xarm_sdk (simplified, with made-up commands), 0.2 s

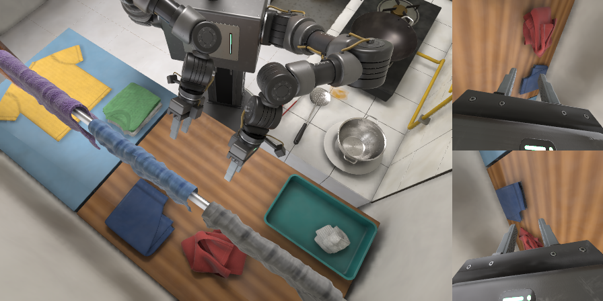R 514 -2 1006, 53 -23 -82, -75 32 -58, 45. L 606 187 1005, 52 -23 -82, 75 -33 57, 45. Base. Camera 841 224 1751, -37 -9 -93, -22 98 -1
right.set_servo_cartesian([514.4, -1.9, 1005.7, -144.8, 0.1, -113.2])
right.set_gripper_position(345)
left.set_servo_cartesian([606.3, 186.9, 1005.4, 145.1, 0.0, 66.5])
left.set_gripper_position(351)
base.move(0.0, 0.0, 0.0)

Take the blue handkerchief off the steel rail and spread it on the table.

right.set_servo_cartesian([514.2, -1.9, 1013.2, -144.8, 0.1, -113.2])
left.set_servo_cartesian([606.5, 187.1, 1012.9, 145.1, 0.0, 66.5])
base.move(-0.2, 0.0, 0.0)
